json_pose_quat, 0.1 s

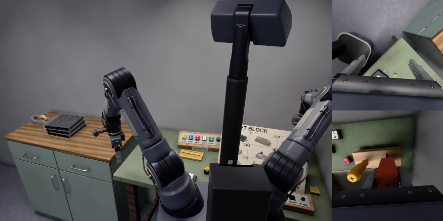R 530 -490 184, -1 0 -100, -26 -97 0, 47. L 331 471 180, 0 0 -100, 92 40 0, 110. Base. Camera -610 127 877, 90 9 -43, 8 -100 -3
{"right": {"position": [0.530, -0.490, 0.184], "rotation": [0.001, -0.991, 0.130, 0.004], "gripper": 0.047}, "left": {"position": [0.331, 0.471, 0.180], "rotation": [0.000, 0.549, 0.836, -0.002], "gripper": 0.110}, "base": [0.000, 0.000, 0.000]}

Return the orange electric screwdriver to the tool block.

{"right": {"position": [0.530, -0.490, 0.185], "rotation": [0.002, -0.991, 0.130, 0.005], "gripper": 0.055}, "left": {"position": [0.331, 0.470, 0.180]}}
